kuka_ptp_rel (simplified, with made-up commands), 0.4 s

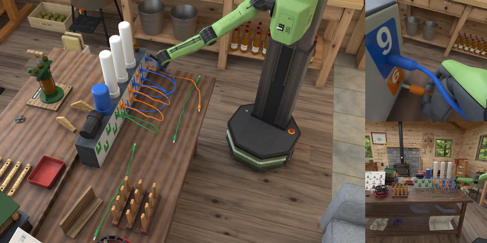R joints 36 37 41 -94 148, 451 -609 819, 27 -29 -92, -95 -23 -21, 0, tips 18 38 106, 19 54 108, 7 45 63, -10 43 56. Torso joints 726. Base. Camera 1757 456 2345, -54 -36 -76, -56 83 0

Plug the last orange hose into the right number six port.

PTP_REL {A1 1.29, A2 0.52, A3 -2.52, A4 2.94, A5 0.07}
GRIP(0.1)
